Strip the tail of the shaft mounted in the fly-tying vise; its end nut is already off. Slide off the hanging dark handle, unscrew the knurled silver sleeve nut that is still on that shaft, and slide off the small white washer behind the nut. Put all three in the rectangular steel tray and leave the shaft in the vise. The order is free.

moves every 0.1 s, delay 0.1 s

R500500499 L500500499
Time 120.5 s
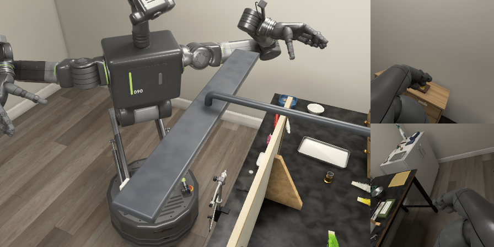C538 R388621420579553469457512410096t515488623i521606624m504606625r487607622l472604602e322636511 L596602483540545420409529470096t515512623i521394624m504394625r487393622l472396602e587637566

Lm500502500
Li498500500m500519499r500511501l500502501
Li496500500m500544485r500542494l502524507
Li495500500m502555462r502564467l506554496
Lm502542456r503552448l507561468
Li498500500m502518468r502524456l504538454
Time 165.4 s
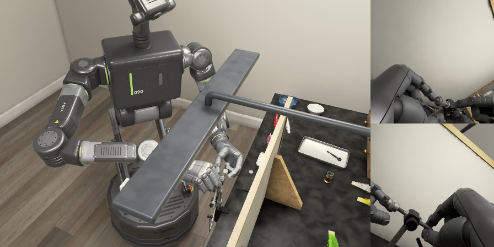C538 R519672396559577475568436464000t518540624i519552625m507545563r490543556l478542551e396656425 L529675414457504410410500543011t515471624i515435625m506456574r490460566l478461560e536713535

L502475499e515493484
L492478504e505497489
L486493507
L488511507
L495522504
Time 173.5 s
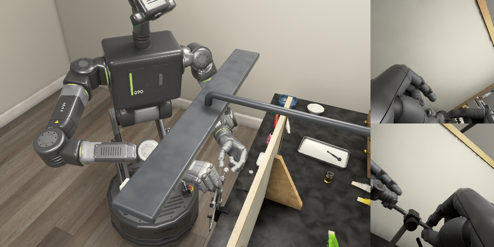C538 R520672396559577475568436464000t518540624i519552625m507545563r490543556l478542551e396656425 L528668416457504410410500543011t515471624i515435625m506456574r490460566l478461560e541711533

L496522504
L507518498
L512505495
L511485495e517492489
L502475499e516491485
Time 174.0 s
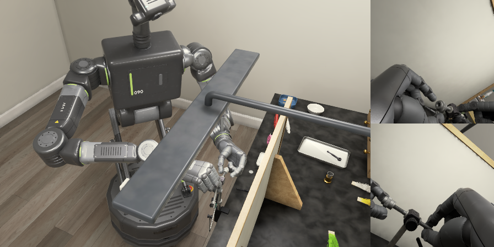C538 R520672396559577475568436464000t518540624i519552625m507545563r490543556l478542551e396656425 L530673415457504410410500543012t514473624i515435625m506456574r490460566l478461560e541711535

L492478504e504496489
L486493508
L487512507
L496522503
L507518498
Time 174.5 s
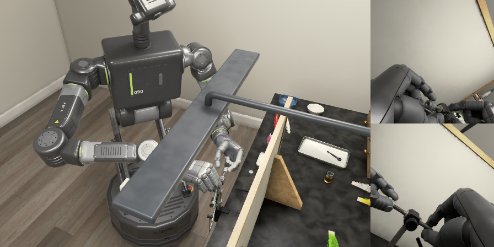C538 R519672397559577475568436464000t518540624i519552625m507545563r490543556l478542551e396656425 L527673417458504410409500542012t515471624i515432626m506456574r490460566l478461560e539712536

L512504495
L510485496
L502475499e516492485
L492478504
L486493507
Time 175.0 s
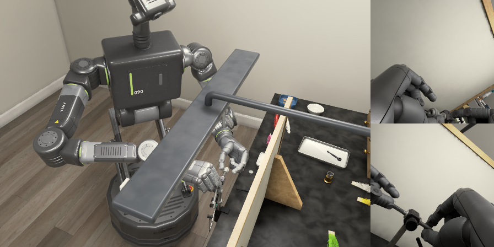C538 R520672396559577475568436464000t518540624i519552625m507545563r490543556l478542551e396656425 L530668416457504410410500543011t515472624i515435625m506456574r490460566l478461560e543710533

L488511507
L496522504
L506518499
L512505495
L511485495
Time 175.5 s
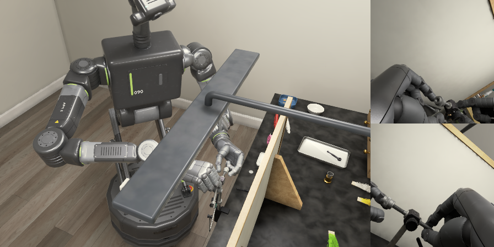C538 R519672396559577475568436464000t518540624i519552625m507545563r490543556l478542551e396656425 L530674416457504410410500543011t515471624i515435625m506456574r490460566l478461560e540712537

L502475499e515492485
L491478504
L486493507
L490511506
L499522502
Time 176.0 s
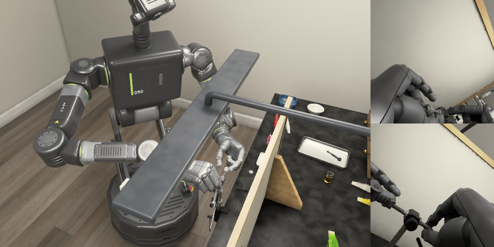C538 R519672396559577475568436464000t518540624i519552625m507545563r490543556l478542551e396656425 L527670417457504410410500543011t515471624i515435625m506456574r490460566l478461560e541711535

L503519500
hold
hold
hold
L505497499
L509495497
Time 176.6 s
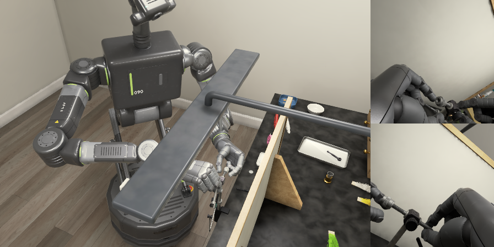C538 R519672396559577475568436464000t518540624i519552625m507545563r490543556l478542551e396656425 L528675417457504410410500543011t515471624i515435625m506456574r490460566l478461560e540712537

L507485498
L499475500e514492486
L491478504e506496489
L486493507
L488512507
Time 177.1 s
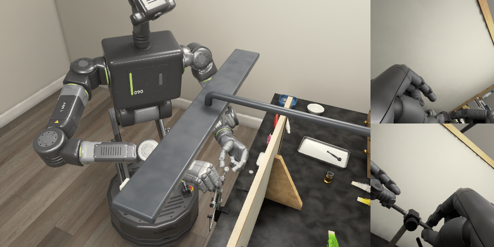C538 R520672396559577475568436464000t518540624i519552625m507545563r490543556l478542551e396656425 L529668416457504410410500543011t515472624i515435625m506456574r490460566l478461560e543711534

L496521504
L507518499
L512505495
L510486495
L502475498e515492484
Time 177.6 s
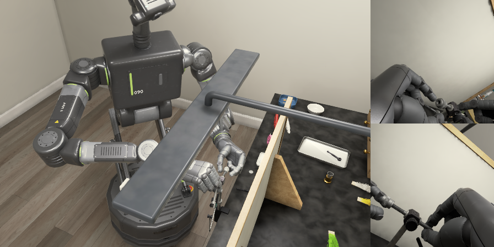C538 R520672396559577475568436464000t518540624i519552625m507545563r490543556l478542551e396656425 L531674416457504410410500543011t515471624i515435625m506456574r490460566l478461560e542711536

L492478504
L486492508
L488511507
L495522503
L506518498
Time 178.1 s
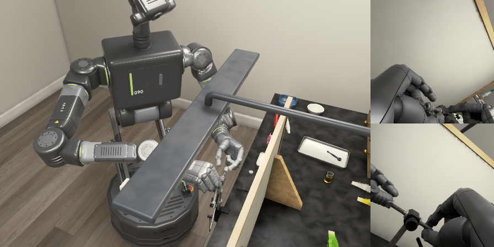C538 R519672396559577475568436464000t518540624i519552625m507545563r490543556l478542551e396656425 L527671418458504410409500542011t515471624i515433626m506456574r490460566l478461560e540712537

L512505495
L511485496e517491490
L502475499
L492479504
L486493507
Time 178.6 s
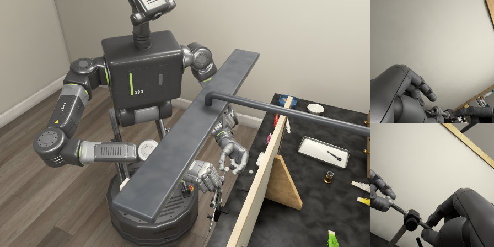C538 R520672396559577475568436464000t518540624i519552625m507545563r490543556l478542551e396656425 L531669416457504410410500543012t514472624i515435625m506456574r490460566l478461560e544710534

L488511507
L495522503
L506518498
L512505495e511495500
L510485495
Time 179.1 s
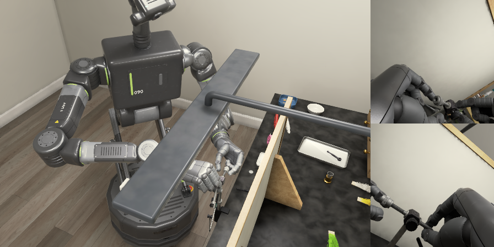C538 R519672396559577475568436464000t518540624i519552625m507545563r490543556l478542551e396656425 L529675417457504410410500543011t515471624i515435625m506456574r490460566l478461560e542711538

L502475499
L492478504
L486493507
L490512505
L499522502e494504513
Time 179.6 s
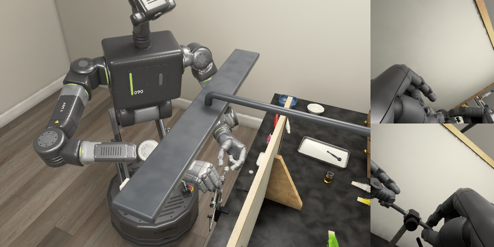C538 R520672396559577475568436464000t518540624i519552625m507545563r490543556l478542551e396656425 L528669417457504410410500543011t515471624i515435625m506456574r490460566l478461560e542711535

L503518500
L501507501
hold
hold
hold
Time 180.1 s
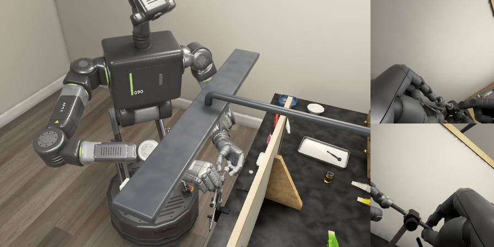C538 R520672396559577475568436464000t518540624i519552625m507545563r490543556l478542551e396656425 L529675417457504410410500543011t515471624i515435625m506456574r490460566l478461560e541712538

L500491500
L500486499
L500488499
hold
hold
hold
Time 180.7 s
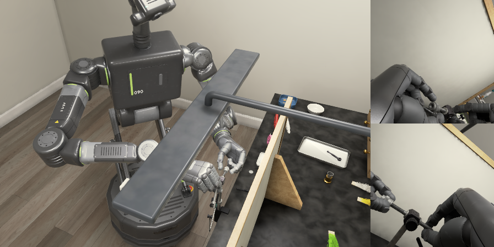C538 R520672396559577475568436464000t518540624i519552625m507545563r490543556l478542551e396656425 L529672417457504410410500543011t515471624i515435625m506456574r490460566l478461560e543711536

Lt500496500i500505500
hold
Li501505500
Lt500496500i501505500
L499498501i500501500
Lt500498499i500504499
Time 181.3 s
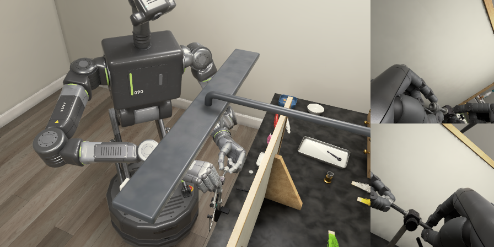C538 R520672396559577475568436464000t518540624i519552625m507545563r490543556l478542551e396656425 L529672417457504410410500543004t515467624i516440626m506456574r490460566l478461560e543711536

Lt501493498i501509497m500500498r500499498l501499498
Lt501488496i502514495m500500497r500500497
Lt501487496i502514495m500500497l501499497
Lt501486496i502514495m500500497r500500497
Lm500500497r500500497l500500498
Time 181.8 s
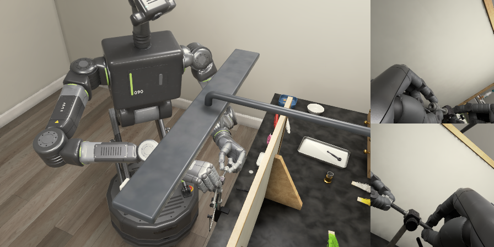C538 R520672396559577475568436464000t518540624i519552625m507545563r490543556l478542551e396656425 L529671417457504410410500543002t515466624i516442625m506456571r490460563l479460557e543711536

Lm500500497r500500497l500500498
Lm500500497r500500497l500500498
L499498502501500501500
L499498502503500506500m500500497r500499497l500499498
L499498502505500511500
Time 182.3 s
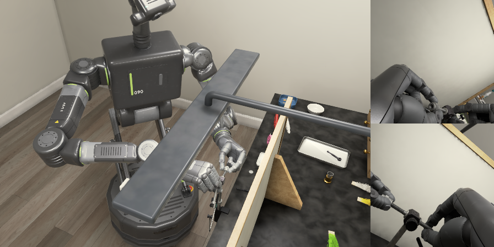C538 R520672396559577475568436464000t518540624i519552625m507545563r490543556l478542551e396656425 L529671417457504410410498543002t515466624i516441625m507456567r490460559l479460554e543711535

L500499503507499515500
L500499504507499515500m500500497r500499498l500499498
L501498505506499513500
L501498506505500510500e505497496
L502498507504500507500m500499499r499498499
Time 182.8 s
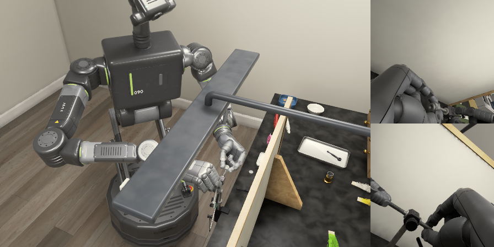C538 R520672396559577475568436464000t518540624i519552625m507545563r490543556l478542551e396656425 L530671418457504410413472540002t515466624i516442625m507456563r490458556l478458551e542711532

L502498506503500505500
L500498504
hold
hold
L499499501
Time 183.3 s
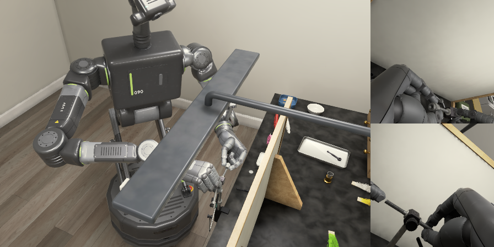C538 R520672396559577475568436464000t518540624i519552625m507545563r490543556l478542551e396656425 L530671420457504410414466539002t515466624i516442625m507455562r490457556l478458551e544710533

hold
R499498501
hold
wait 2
R499499501
hold
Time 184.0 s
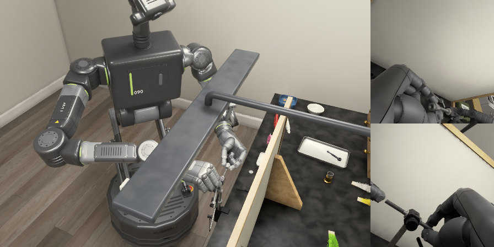C538 R520673396560576475568436464000t518541624i519552625m507545563r490543556l478542551e396656425 L530671420457504410414466539002t515466624i516442625m507455562r490457556l478458551e544710533

hold
R499498501
Rt501514494i500487494 L501498503
R498496502t500504499i500497499 L505497513502501500500
R497495502t500498500i501502500 L510495522506502501500
